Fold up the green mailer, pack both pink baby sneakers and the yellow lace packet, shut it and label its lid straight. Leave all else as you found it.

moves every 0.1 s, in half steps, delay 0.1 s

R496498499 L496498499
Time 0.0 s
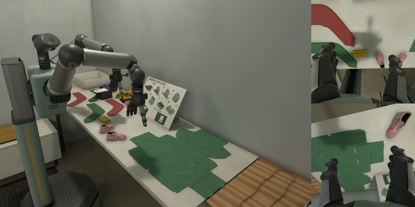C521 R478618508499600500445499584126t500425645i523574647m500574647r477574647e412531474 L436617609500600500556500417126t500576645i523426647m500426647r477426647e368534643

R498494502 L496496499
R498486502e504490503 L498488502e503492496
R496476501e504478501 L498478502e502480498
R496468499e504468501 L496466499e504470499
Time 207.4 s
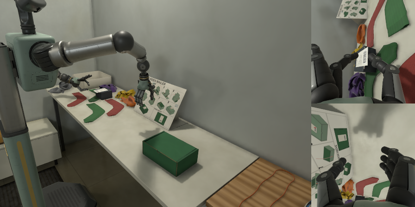C521 R486617570507600506429509430087t500447645i523552646m500552647r477551647e463519498 L353642699595524479471592475023t500522645i523399630m500481647r477398629e258568655

L527540506514500484500
L530522504514498484500
L530512502512498487500
L530506504507500493500
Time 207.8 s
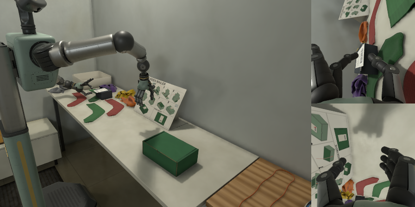C521 R486617570507600506429509430087t500447645i523552646m500552647r477551647e463519498 L360648700597515481482597485023t500522645i523399630m500481647r477398629e266580653

L529500506
L527498506
L524498503502498498500
L520500503
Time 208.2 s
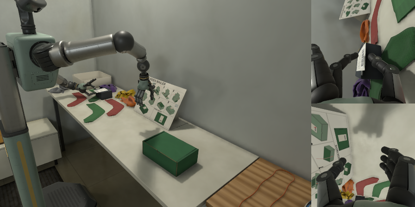C521 R486617570507600506429509430087t500447645i523552646m500552647r477551647e463519498 L366649702597514481484598486023t500522645i523399630m500481647r477398629e271582654

L510498499
hold
hold
L498498498
Lt500498500i500499499m500502500
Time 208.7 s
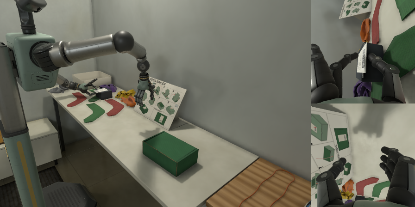C521 R486617570507600506429509430087t500447645i523552646m500552647r477551647e463519498 L367649702597514482484598487023t500522645i523399630m500481647r477398629e272583654

Lt500494500m500505500
hold
Lt500494500m500505500
Lt500494500m500505500
Lt500494500m500505500
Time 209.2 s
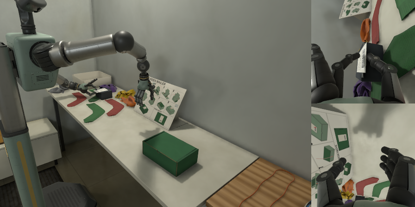C521 R486617570507600506429509430087t500447645i523552646m500552647r477551647e463519498 L367649702597514482484598487012t500516645i523399631m500486647r477398629e272583654

Lt500494500m500505500
Lt500494500m500505500
Lt500494500m500505500
Lt500497500
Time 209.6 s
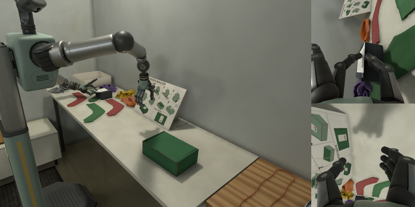C521 R486617570507600506429509430087t500447645i523552646m500552647r477551647e463519498 L367649702597514482484598487000t500509645i523399631m500491647r477398629e272583654

L498496498t500496498i500499499m500507497
L491488495t500492496i500502501m500514493r500503503
L483478494t500487493i500505504m500520489r500506505
L477474493i500507505m500518490r500506505
